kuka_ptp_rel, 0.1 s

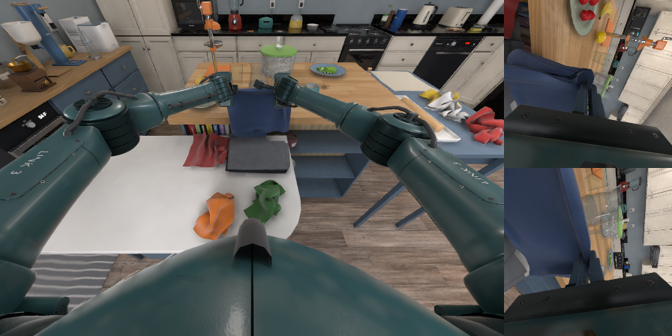R joints 80 10 -83 47 -156 41 -25, 796 -102 1090, 91 0 -41, 41 0 91, 8. L joints 85 9 -97 46 30 -38 -18, 797 95 1095, 91 -1 -41, 41 0 91, 4. Torso joints 475. Base. Head 0 49. Camera 108 0 1400, 66 0 -75, 0 -100 0

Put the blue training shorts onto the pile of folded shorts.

R: PTP_REL {A1 -0.24, A2 -0.63, A3 -0.05, A4 -1.42, A5 -1.18, A6 -1.26, A7 0.75}
R: GRIP(5.7)
L: PTP_REL {A1 -0.45, A2 -0.92, A3 0.03, A4 -1.65, A5 -1.59, A6 0.60, A7 1.22}
L: GRIP(5.1)
